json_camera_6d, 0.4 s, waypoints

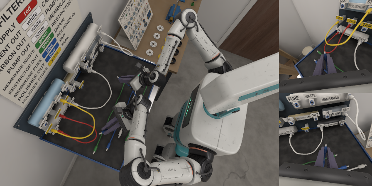R -96 -77 1021, -69 -5 72, 58 -64 51, 12. L -166 184 899, -69 54 48, -46 -84 28, 12. Base. Camera 1030, 10 -37 -92
{"right": {"position": [-0.096, -0.077, 1.021], "rotation": [-0.436, -0.770, -0.465, 0.580, -0.636, 0.509], "gripper": 0.012}, "left": {"position": [-0.166, 0.184, 0.899], "rotation": [-0.555, 0.024, -0.832, -0.462, -0.840, 0.284], "gripper": 0.012}, "base": [0.000, 0.000, 0.000]}

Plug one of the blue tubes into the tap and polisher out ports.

{"right": {"position": [-0.180, -0.003, 0.932], "rotation": [-0.471, -0.761, -0.445, 0.373, -0.629, 0.682], "gripper": 0.000}, "left": {"position": [-0.204, 0.212, 0.811], "rotation": [-0.632, -0.246, -0.735, -0.060, -0.930, 0.363], "gripper": 0.000}, "base": [0.000, 0.000, 0.000]}
